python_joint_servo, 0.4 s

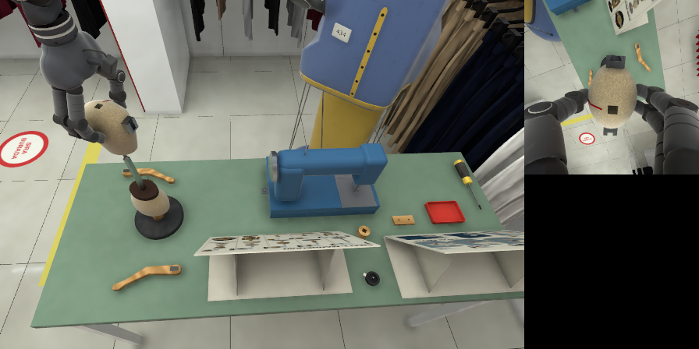R joints 136 20 -139 73 -77 49 115, 894 -270 458, -1 1 -100, 97 25 0, 69, tips 0 -46 176, 15 46 178, -15 46 178. Torso joints 630. Base. Camera 1094 238 904, -49 -30 -82, -55 83 3
arm.servo_j([2.378, 0.344, -2.430, 1.271, -1.341, 0.862, 2.008])
arm.gripper.move(0.069)
arm.move_thumb(0.000, -0.046, 0.176)
arm.move_index(0.015, 0.046, 0.178)
arm.move_middle(-0.015, 0.046, 0.178)
torso.move(0.630)
base.move(0.000, 0.000, 0.000)

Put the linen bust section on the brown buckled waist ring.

arm.servo_j([2.368, 0.354, -2.421, 1.284, -1.330, 0.836, 2.023])
arm.gripper.move(0.054)
arm.move_thumb(0.000, -0.024, 0.172)
arm.move_index(0.015, 0.027, 0.175)
arm.move_middle(-0.015, 0.026, 0.175)
